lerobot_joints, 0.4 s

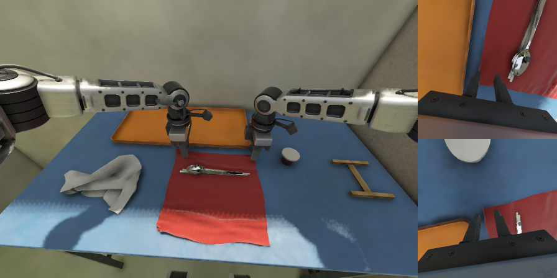R joints 87 30 -105 84 90 -74 -35, 488 -140 32, -2 0 -100, -100 1 2, 30. L joints 88 26 -105 84 -87 73 -33, 484 102 43, -3 -4 -100, -100 1 3, 30. Torso joints 390. Base. Camera 121 4 465, 70 3 -71, 4 -100 0
{"right_j1.pos": 87.1, "right_j2.pos": 29.7, "right_j3.pos": -105.2, "right_j4.pos": 84.1, "right_j5.pos": 90.1, "right_j6.pos": -74.0, "right_j7.pos": -34.6, "right_grip.pos": 27, "left_j1.pos": 88.5, "left_j2.pos": 25.6, "left_j3.pos": -105.2, "left_j4.pos": 83.5, "left_j5.pos": -87.1, "left_j6.pos": 73.2, "left_j7.pos": -33.3, "left_grip.pos": 28, "t1.pos": 389.9, "forward.pos": 0.0, "left.pos": 0.0, "turn_left.pos": 0.0}

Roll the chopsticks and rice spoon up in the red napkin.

{"right_j1.pos": 85.0, "right_j2.pos": 28.9, "right_j3.pos": -105.6, "right_j4.pos": 82.5, "right_j5.pos": 88.8, "right_j6.pos": -72.3, "right_j7.pos": -34.9, "right_grip.pos": 27, "left_j1.pos": 85.3, "left_j2.pos": 25.1, "left_j3.pos": -106.5, "left_j4.pos": 76.3, "left_j5.pos": -88.5, "left_j6.pos": 71.8, "left_j7.pos": -39.2, "left_grip.pos": 28, "t1.pos": 390.0, "forward.pos": -0.1, "left.pos": 0.0, "turn_left.pos": 0.0}
